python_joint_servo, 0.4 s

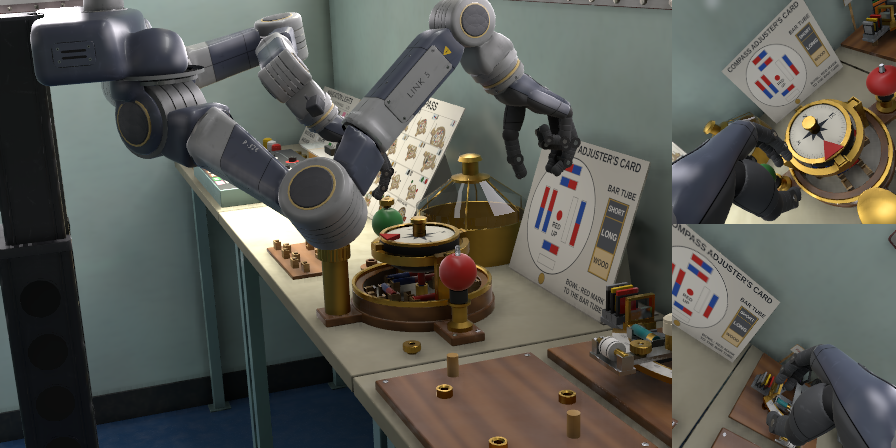R joints 53 75 -44 81 55 -94 8, 574 -373 285, 0 -1 -100, 100 0 0, 34, tips 15 22 124, 24 71 125, 6 72 125, -10 40 66, -21 39 59. L joints 10 100 -93 109 60 -88 98, 422 -35 194, 1 0 -100, -100 7 -1, 33, tips 15 -23 124, 23 -71 125, 6 -71 125, -10 -41 63, -22 -40 57. Torso joints 613. Base. Camera -52 -1599 588, 25 93 -26, 96 -28 -6
right.servo_j([0.921, 1.308, -0.763, 1.415, 0.952, -1.638, 0.139])
right.gripper.move(0.034)
right.move_thumb(0.015, 0.022, 0.124)
right.move_index(0.024, 0.071, 0.125)
right.move_middle(0.006, 0.072, 0.125)
right.move_ring(-0.010, 0.040, 0.066)
right.move_little(-0.021, 0.039, 0.059)
left.servo_j([0.174, 1.738, -1.624, 1.907, 1.052, -1.540, 1.702])
left.gripper.move(0.033)
left.move_thumb(0.015, -0.023, 0.124)
left.move_index(0.023, -0.071, 0.125)
left.move_middle(0.006, -0.071, 0.125)
left.move_ring(-0.010, -0.041, 0.063)
left.move_little(-0.022, -0.040, 0.057)
torso.move(0.613)
base.move(0.000, 0.000, 0.000)

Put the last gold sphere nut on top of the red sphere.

right.servo_j([0.921, 1.307, -0.763, 1.416, 0.951, -1.638, 0.140])
right.move_thumb(0.015, 0.023, 0.124)
right.move_little(-0.021, 0.040, 0.060)
left.servo_j([-0.179, 1.656, -1.703, 1.696, 0.994, -1.550, 1.780])
left.move_middle(0.007, -0.071, 0.125)
left.move_ring(-0.010, -0.040, 0.065)
left.move_little(-0.021, -0.040, 0.059)
